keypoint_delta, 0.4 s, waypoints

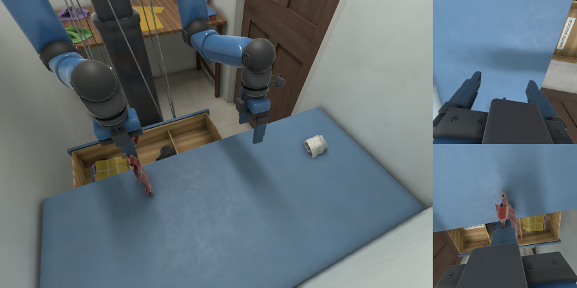R -219 472 331, 1 100 -1, -91 1 -41, 2. L 116 485 430, 5 99 -13, -34 14 93, 87. Base. Camera 1444, 2 79 61, 100 -2 0

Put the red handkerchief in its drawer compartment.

R425519644496500492504500496 L500500500500500500500500500 B500500500
